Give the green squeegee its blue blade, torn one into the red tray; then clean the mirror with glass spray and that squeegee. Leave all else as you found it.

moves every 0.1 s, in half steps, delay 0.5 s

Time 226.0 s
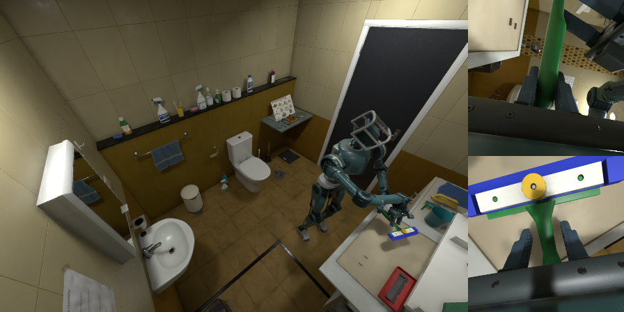C542 R754810392505594466402498480038e678744404 L742806418437500422500400500023e813812528

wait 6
L500500500500500500529
hold
R502500500
R502498500
L500500500
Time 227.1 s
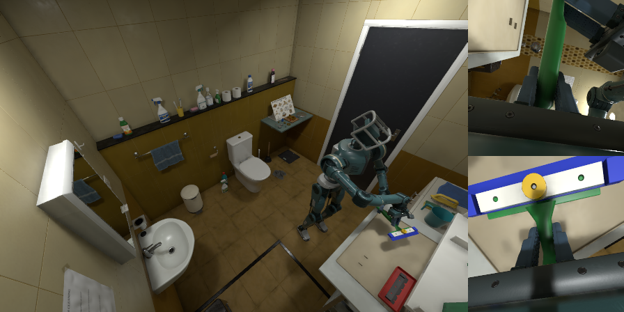C542 R754810392505594466402498480020e678744404 L742806418437500422500400500023e813812528

hold
L507500507
L516500521
L529498540e536470537
L540498556e520474567
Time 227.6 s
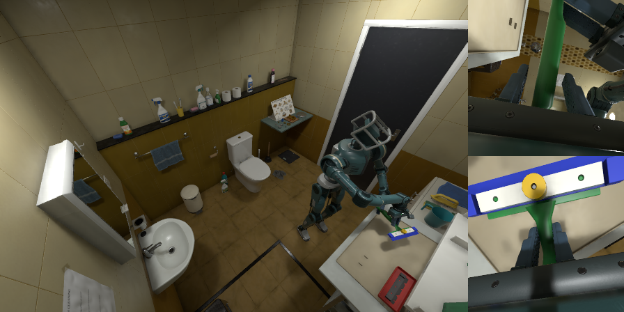C542 R754810393505594466402498480020e678744404 L742806418437500422500400500052e813812527

R507506497500498500500 L544496567
R519520487500490500500 L542496577498502502500
R533538476500480500500 L540496579
R547552464500472498500 L535496574
R556562460501468496500 L525498560
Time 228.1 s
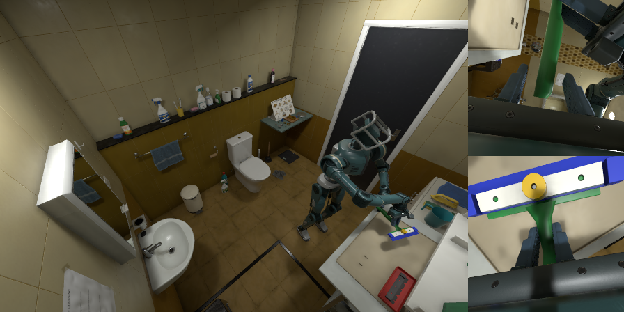C542 R754810393505594466402498480020e678744404 L747806424437501422500400499052e817808532

R561566457499466496500 L516500544
R554562461499470496500 L511498527
R540554471498478498500 L506500511
R528546481498484498500
R518538489498490498500 L498500500
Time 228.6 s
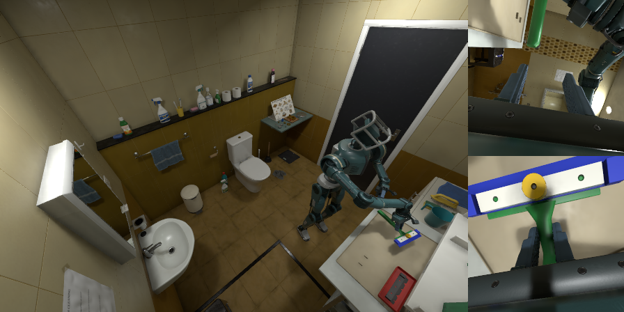C542 R762819387511594468407498464020e683749405 L758806443437501422500400499052e813803557

R509534494
R505534497500498500500
R502532498500498500500
R502530500
R500520500
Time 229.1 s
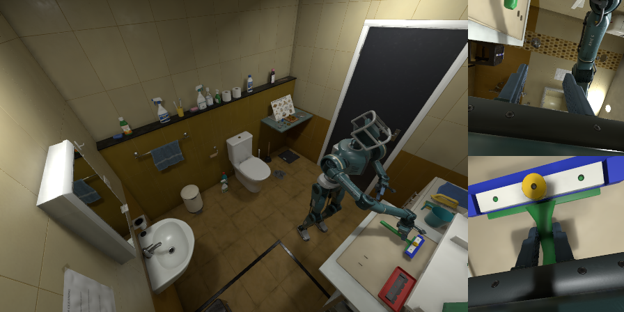C542 R773835378519594470416500445020e692760409 L760806448438500422500400500052e810800565

R500510500
hold
hold
hold
hold
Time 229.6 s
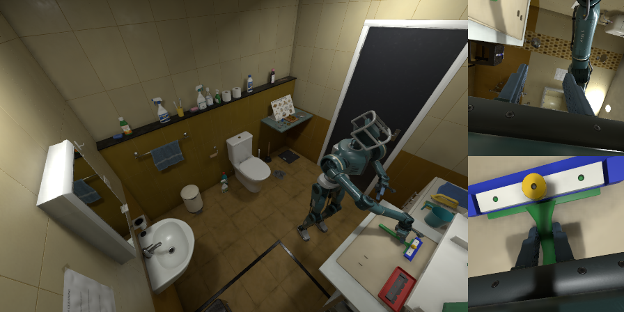C542 R774843378520593471417500444020e695766412 L760806448438500422500400500052e810800565

hold
L502502500
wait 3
R500500500500500500524
hold
R500500502
hold
hold
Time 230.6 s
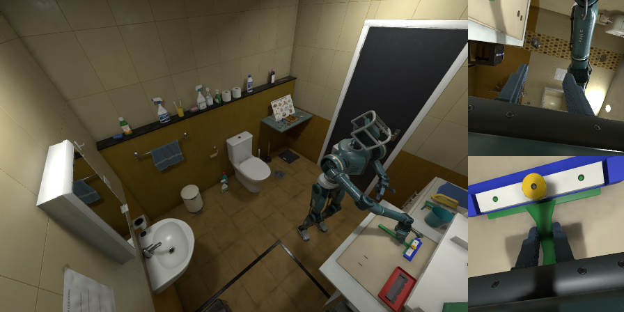C542 R774844378520593471417500444020e695767412 L760806448438500422500400500052e810800565

hold
R498492502
R495476507
R489456514
R485440526
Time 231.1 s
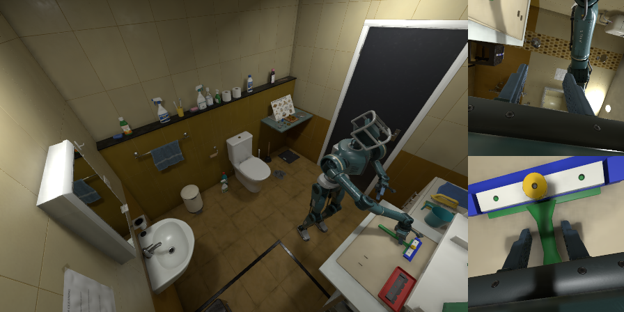C542 R774844378520593471417500444044e695767412 L760806448438500422500400500052e810800565

R480430533
R476426542
R475430546
R479438545e478454490
R483450537
R487464528
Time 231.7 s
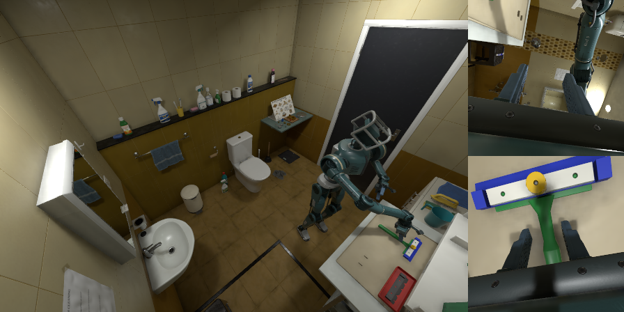C542 R772836381520593471417500444044e691761409 L760806448438500422500400500052e810800565

R493478517
hold
hold
hold
hold
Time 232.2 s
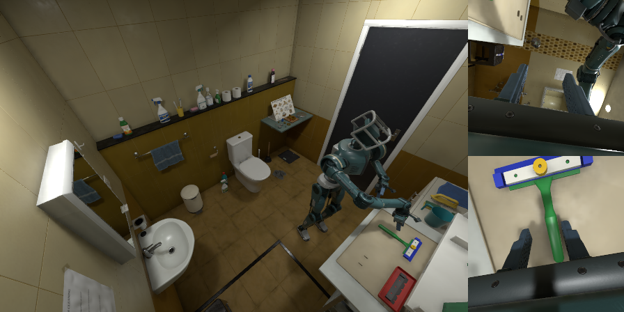C542 R766818392521593470417500444044e683749405 L760806448438500422500400500052e810800565

R500500500
hold
hold
hold
hold
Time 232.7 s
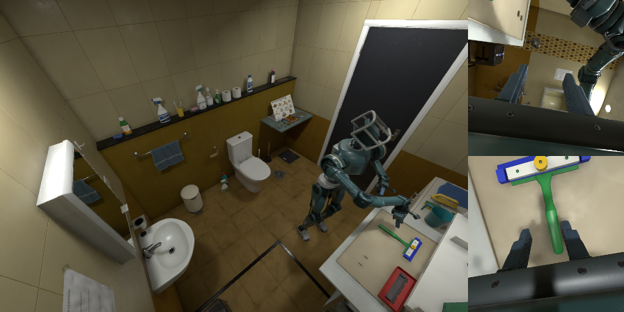C542 R766815394520593471417500444044e682748405 L760806448438500422500400500052e810800565

hold
hold
hold
hold
hold
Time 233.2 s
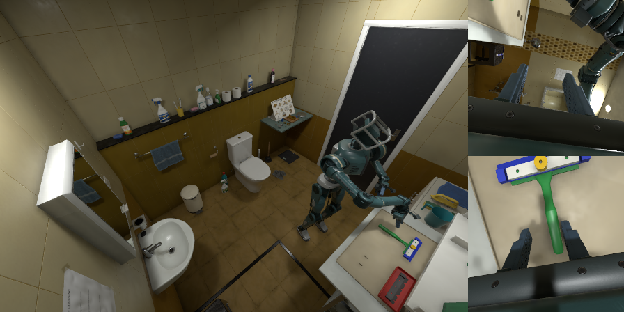C542 R766815394520593471417500444044e682748405 L760806448438500422500400500052e810800565

done
